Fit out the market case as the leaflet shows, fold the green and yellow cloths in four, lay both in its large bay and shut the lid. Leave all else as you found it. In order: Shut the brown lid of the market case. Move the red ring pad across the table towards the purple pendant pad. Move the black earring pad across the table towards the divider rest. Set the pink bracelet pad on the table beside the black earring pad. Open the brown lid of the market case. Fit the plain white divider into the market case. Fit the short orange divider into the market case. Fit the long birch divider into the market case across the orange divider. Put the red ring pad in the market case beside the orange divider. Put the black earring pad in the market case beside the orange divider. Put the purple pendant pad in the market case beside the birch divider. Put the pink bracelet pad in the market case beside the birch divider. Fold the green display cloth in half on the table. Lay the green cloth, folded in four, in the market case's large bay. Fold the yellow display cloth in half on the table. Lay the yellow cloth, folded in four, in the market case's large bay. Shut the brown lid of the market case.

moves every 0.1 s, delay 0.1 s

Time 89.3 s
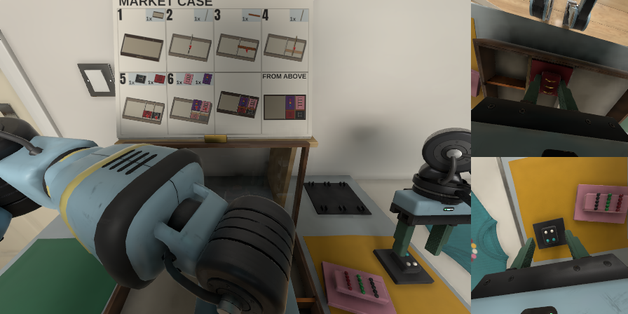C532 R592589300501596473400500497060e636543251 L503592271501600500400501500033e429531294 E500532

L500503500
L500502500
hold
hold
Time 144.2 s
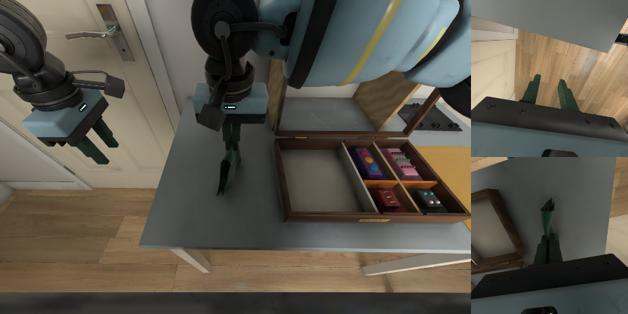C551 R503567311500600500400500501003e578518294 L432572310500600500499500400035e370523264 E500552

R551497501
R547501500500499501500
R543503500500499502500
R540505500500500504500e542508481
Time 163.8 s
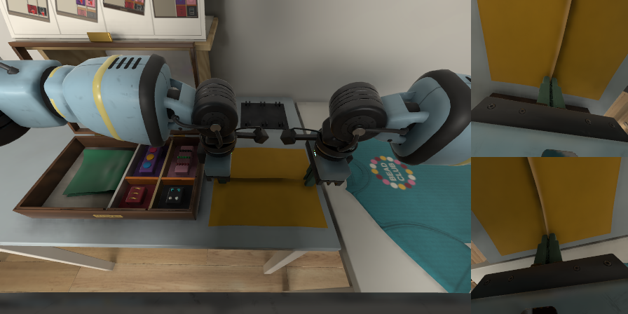C551 R546597306500600501504499600002e617536278 L492597308500600500496500400002e416529296 E500552

R500479499 L500478499
R500470495 L500469495
R500466488499499500500 L499466487e497479495
R500466481 L499468479500499500500e496478494
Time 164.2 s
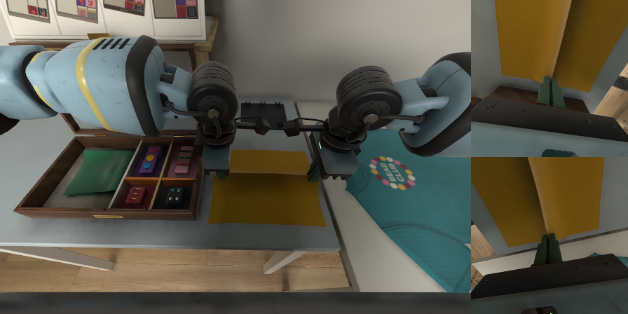C551 R546587305500600501503499600002e618531277 L492587307500600500496500400002e415523295 E500552

R500467476500499500500 L499469474e497480494
R499468474 L498469472e498479493
R499471474 L498471472500499501500
R500475480499499500500 L498474477
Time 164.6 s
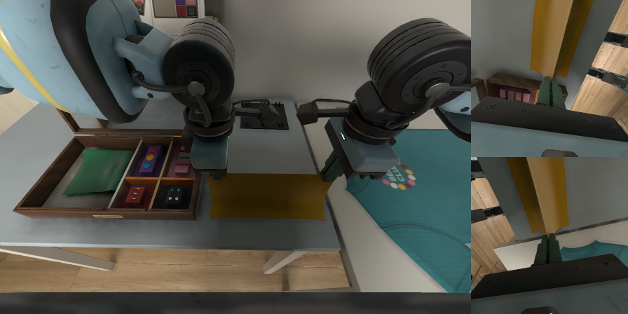C551 R545571293500600501502499600002e620523273 L491571293500600500498500400002e413513291 E500552

R500489497 L498488494
R500504515e498501503 L499503512499500500500
R501515525e495506506 L500513524
R501519527e495508507 L500518527
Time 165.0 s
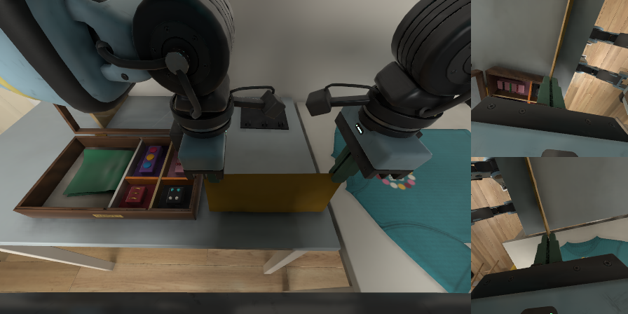C551 R545569295500600500501500600002e619523274 L491569295500600500498500400002e413513292 E500552

R501521527 L500521527
R501522527 L500523527
R501523526 L499524526
R501522525 L499523525
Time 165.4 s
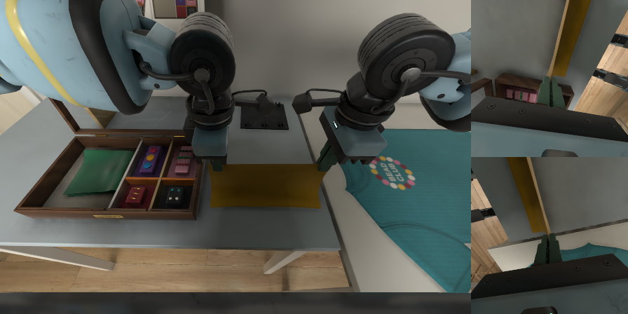C551 R545578307500600499501501600002e617528278 L491579306500600499498500400002e415520294 E500552

R501522524 L500523523
R501522522 L500522522
R501522521 L500522521
R501522520 L499522521
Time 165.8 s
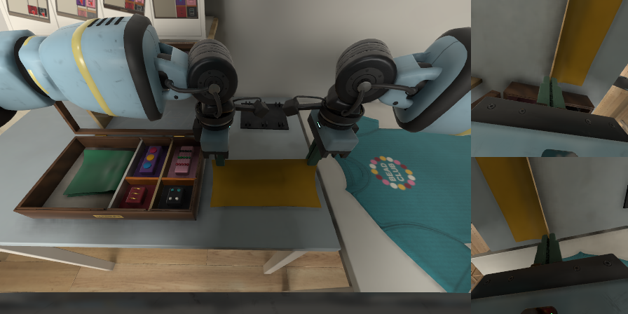C551 R545588316500600499501501600002e614533281 L491588316500600500498500400002e417526296 E500552

R501518516 L499518517
R502512512501500499500 L500513511
R502507506 L500507506
R501503502
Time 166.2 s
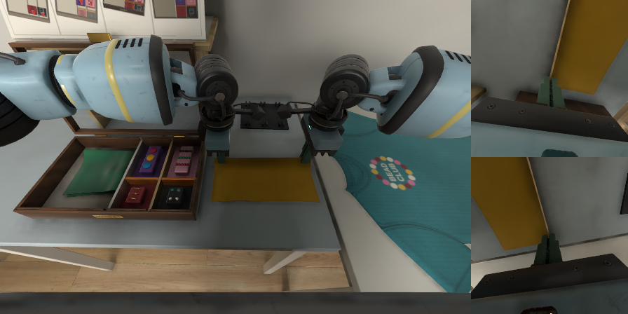C551 R546594322500600500501500600002e612536282 L492594322500600500498500400002e419530297 E500552

hold
hold
R501501501500500500517 L499501500500500500517
hold
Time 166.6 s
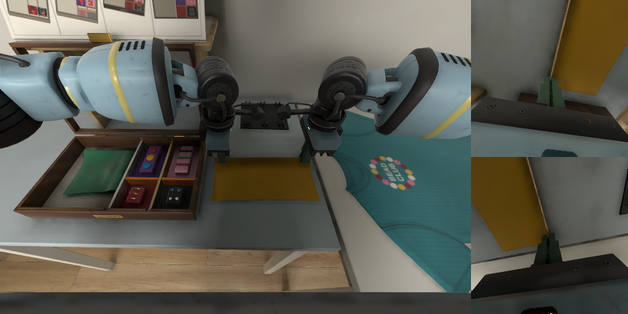C551 R546594323500600500501500600009e612536282 L491595322500600500498500400005e419530297 E500552

hold
hold
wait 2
R499494500 L500493501
R499486501e499489500 L500485502
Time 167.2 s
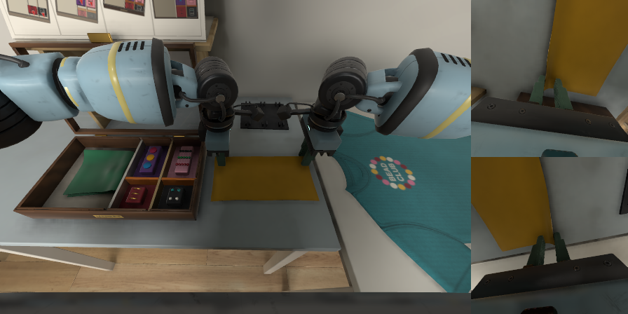C551 R546594323500600500501500600019e612536282 L491595322500600500498500400019e418529297 E500552

R500475502 L501473502500501500500
R503467501500500500516 L503465501500504500538e504479497
R514467495 L509470498500513500500
R526472487 L514481494500523500500
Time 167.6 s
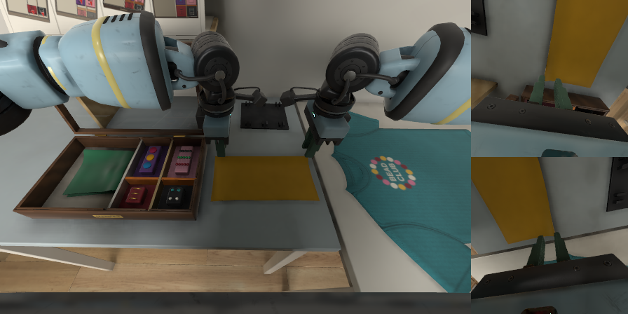C551 R547582323500600500501500600028e614529280 L492582323500600500492500400032e420522296 E500552

R536480481 L518491491500529501500
R541487477 L520497490500532500500
R540491477 L520500490499532500500
R535493480500500500500 L520500490500532500500
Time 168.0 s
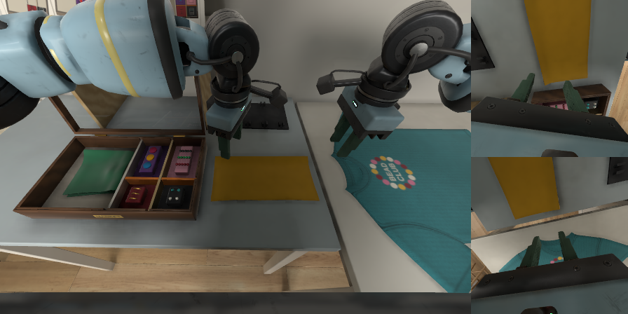C551 R563574314500600500501500600035e627528267 L500579319500600500450500414057e427523297 E500552

R525495485 L520500490500532500500
R515497491 L520500489499532500500
R507498496 L519500489499532500500
L519500490500532500500
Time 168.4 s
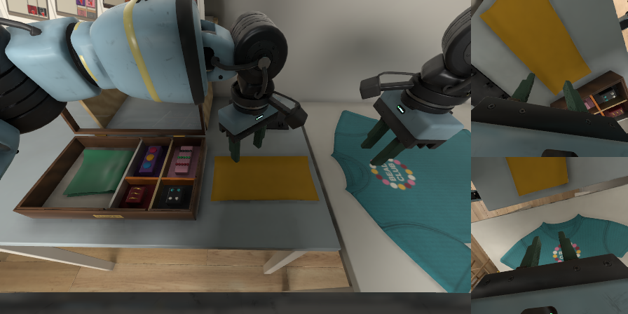C551 R573572309500600501501499600035e632529260 L509578314500600499415500448057e434524298 E500552

L519500490500531500500e518500500
Re499497500 L518500490500530500500e516498500
L514500493500523500500
L509499496500514500500
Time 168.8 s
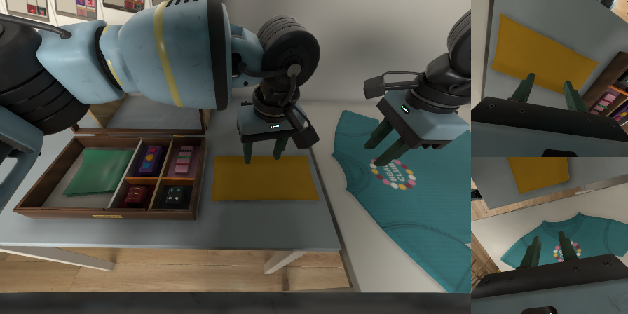C551 R573572308500600500501500600035e632528260 L517578310500600500400500492057e441524298 E500552

L504500498500507500500
hold
hold
L500500500
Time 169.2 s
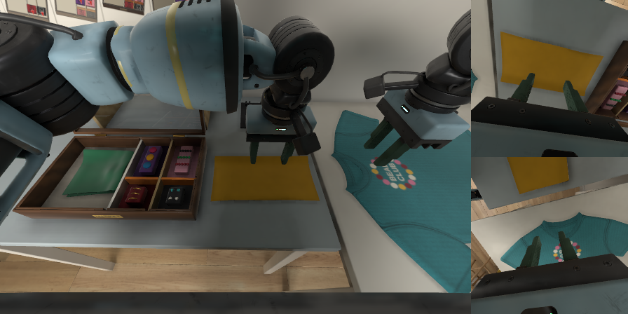C551 R573572308500600500501500600035e632528260 L519578309500600500400500501057e442524297 E500552

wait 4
R501500501
hold
hold
hold
L500506500
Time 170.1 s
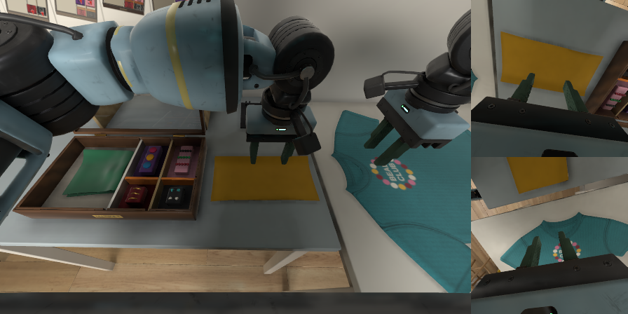C551 R573572309500600500501500600035e632528260 L519578309500600500400500501057e442524297 E500552

L500513501
L499523501
L499530501
L499530501
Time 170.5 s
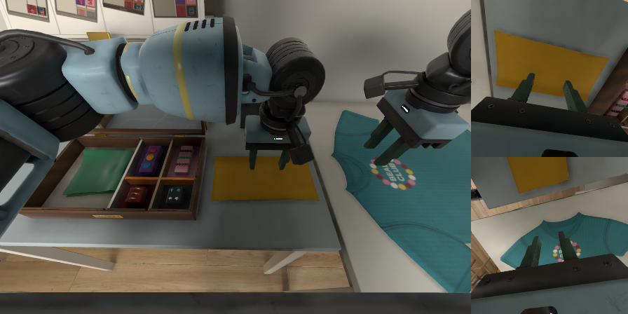C551 R573572309500600500501500600035e632528260 L519587309500600500400500501057e442530298 E500552

L499525501
L499519501
L500514500
L500510500
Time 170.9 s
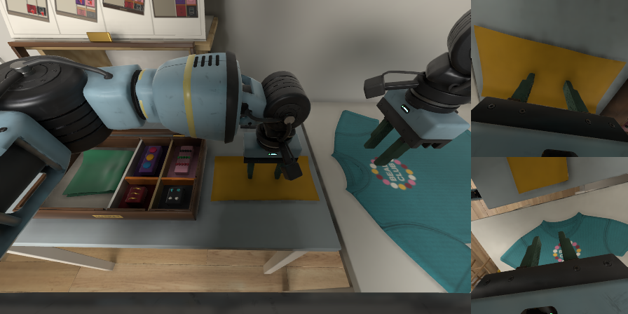C551 R573572309500600500501500600035e632528260 L518596310500600500400500501057e442535299 E500552

L500508500
L500507500
hold
hold
L500506500500500500500
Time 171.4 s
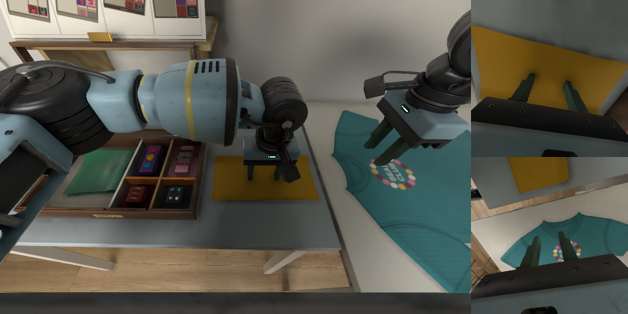C551 R573572309500600500501500600035e632528260 L519597310501600500400501501057e442535299 E500552

L500505500500500500490
L500505500500500500490
L500505500500500500490
L499505500500500500503
